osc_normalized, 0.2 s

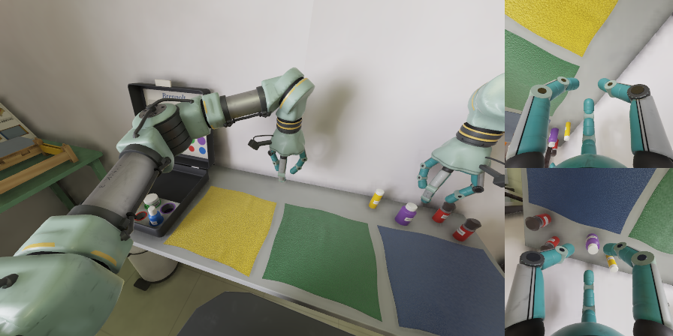R 600 -279 135, 0 0 -100, 16 99 0, 51, tips 0 -33 147, 29 17 147, -29 17 147. L 571 96 127, 12 0 -99, 48 88 6, 34, tips 0 24 146, 22 -13 147, -21 -12 146. Base. Head 20 36. Camera 109 29 476, 76 28 -59, 34 -94 0

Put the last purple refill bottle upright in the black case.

[0.038, 0.031, -0.084, 0.000, 0.000, 0.000, 0.28, 0.000, 0.000, 0.000, 0.000, 0.000, 0.000, 0.000, 0.000, 0.000, 0.136, -0.197, -0.007, 0.000, 0.000, 0.000, 0.53, 0.000, 0.000, 0.000, 0.000, 0.000, 0.000, 0.000, 0.000, 0.000, 0.000, 0.000, 0.000, 0.000, 0.000]
